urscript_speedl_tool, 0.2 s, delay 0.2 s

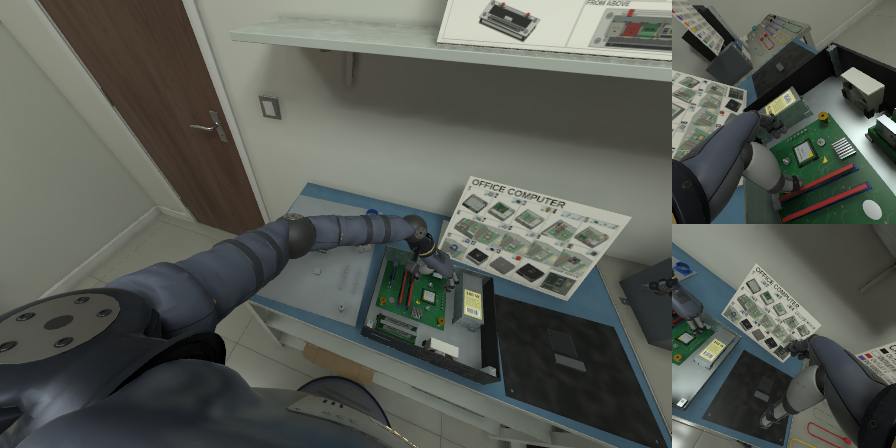R 512 354 107, 0 100 0, 37 0 93, 96, tips 15 -12 123, 21 106 124, 4 106 125, -13 107 122, -28 104 102. L 292 642 308, 1 100 -6, -94 2 34, 71, tips 15 -5 124, 23 -91 125, 6 -90 125, -10 -40 66, -21 -39 59. Base. Camera 727, 0 76 65, 100 0 0

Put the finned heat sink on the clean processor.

speedl(in_tool([0.000, 0.000, 0.000, 0.00, 0.00, 0.00]), a=5) # right
rq_move(0) # right
set_thumb([0.000, 0.000, 0.000]) # right
set_index([0.000, 0.000, 0.000]) # right
set_middle([0.000, 0.000, 0.000]) # right
set_ring([0.000, 0.000, 0.000]) # right
set_little([0.000, 0.000, 0.000]) # right
speedl(in_tool([-0.105, 0.176, -0.069, 0.01, -0.05, -0.42]), a=5) # left
rq_move(88) # left
set_thumb([0.000, 0.000, 0.000]) # left
set_index([0.000, 0.000, -0.001]) # left
set_middle([0.000, 0.004, 0.000]) # left
set_ring([0.000, 0.000, 0.000]) # left
set_little([0.000, 0.000, 0.000]) # left
set_base([0.000, 0.000, 0.00])
